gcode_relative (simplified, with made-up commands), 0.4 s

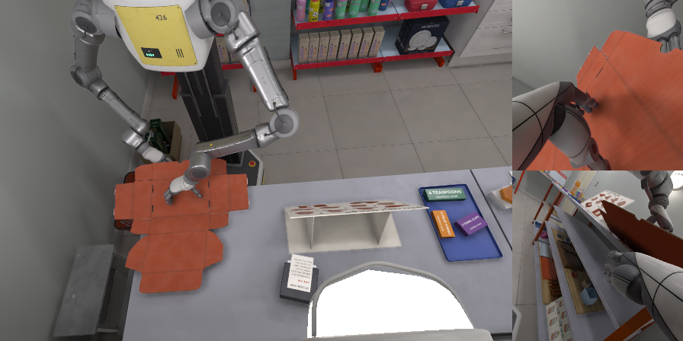R 272 -137 715, 17 30 -94, 45 82 34, 40, tips 30 104 101, 29 156 104, 5 166 110, -20 156 106. L 469 34 842, 9 0 -100, -24 97 -2, 104, tips 9 10 133, 25 -112 135, 6 -112 136, -11 -113 131. Base. Camera 943 476 1886, -51 -13 -85, -13 99 -7

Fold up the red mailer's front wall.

T1 G91 G1 X0.3 Y-0.1 Z-0.1 A0.0 B0.0 C0.0 S39.6
T2 G91 G1 X-0.3 Y0.1 Z-28.7
